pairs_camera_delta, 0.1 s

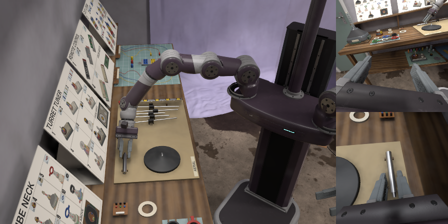R -190 188 1465, -7 100 -5, -98 -8 -18, 25. L 559 323 1180, -97 24 4, -3 -28 96, 94. Base. Camera 1075, 1 -80 -60

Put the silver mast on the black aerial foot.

R: position x=-2 y=+14 z=-2 rotation rx=-0.1 ry=+0.0 rz=+0.2 | L: position x=+0 y=+0 z=+0 rotation rx=-0.1 ry=+0.0 rz=+0.0 | base forward=+0 left=+0 turn_left=+0.0
